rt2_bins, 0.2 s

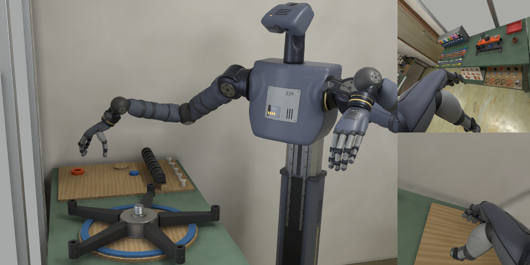R 344 -704 169, 4 3 -100, 48 -88 0, 72, tips 15 4 124, 21 90 125, 4 90 125, -12 91 122, -28 93 108. L 440 330 384, 0 0 -100, -100 0 0, 96, tips 15 12 123, 21 -106 124, 4 -106 125, -13 -107 122, -28 -104 102. Base. Camera 1683 735 796, -79 -55 -27, -57 82 2

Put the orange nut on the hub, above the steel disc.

0 110 87 131 126 132 111 64 128 128 128 128 128 128 128 128 128 128 128 128 128 128 128 128 128 128 128 128 128 0 128 128 128 128 128 128 128 128 128 128 128 128 128 128 128 128 128 128
